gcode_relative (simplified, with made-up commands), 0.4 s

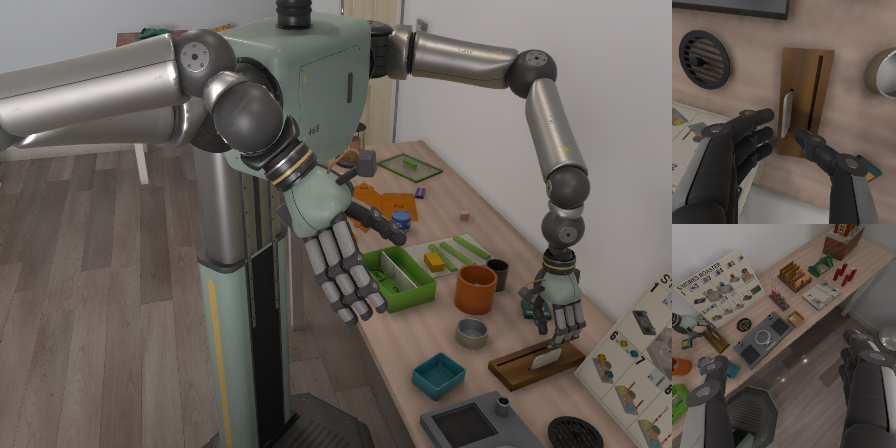R 462 -378 495, 65 20 -73, 24 -97 -5, 126, tips 0 -75 145, 23 74 147, 0 74 147, -23 74 147. L 596 124 103, 12 -8 -99, -85 51 -15, 24, tips 0 22 145, 23 -20 147, 0 -20 147, -23 -20 146. Base. Camera 741 -902 903, -47 72 -51, 83 55 1

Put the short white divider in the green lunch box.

T2 G91 G1 X0.8 Y-0.8 Z-5.0 A0.0 B0.0 C0.0 S23.4
